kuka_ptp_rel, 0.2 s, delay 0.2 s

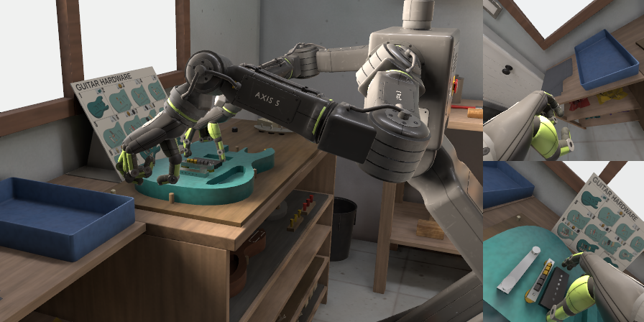R joints 83 8 -95 88 46 -78 87, 530 59 85, 1 2 -100, 100 0 1, 89, tips 15 -5 125, 24 98 126, 7 99 125, -10 41 62, -21 39 57. L joints 129 108 -112 107 69 -73 22, 364 578 185, 0 0 -100, -92 -39 0, 11, tips 17 -28 106, 17 -65 108, 7 -44 74, -10 -40 66, -21 -39 59. Torso joints 375. Base. Camera -121 1306 496, 38 -88 -29, -92 -40 1

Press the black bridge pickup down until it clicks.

R: PTP_REL {A1 -0.25, A2 -0.45, A3 -0.31, A4 -0.76, A5 -0.02, A6 -0.15, A7 -0.44}
R: GRIP(60.2)
R: SET_thumb({thumb_x 0.2, thumb_y 6.4, thumb_z -0.7})
R: SET_index({index_x -0.1, index_y -3.6, index_z 0.4})
R: SET_middle({middle_x 0.0, middle_y -2.2, middle_z 0.0})
